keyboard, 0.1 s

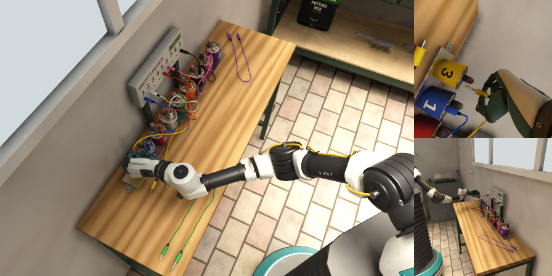R -244 927 489, -41 30 86, -90 0 -43, 2, tips 19 35 106, 19 57 107, 6 45 62, -10 43 55, -22 42 51. Base. Camera 1064, -1 86 51, 100 1 0

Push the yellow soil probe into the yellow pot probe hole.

> a2 f4 s4 x2
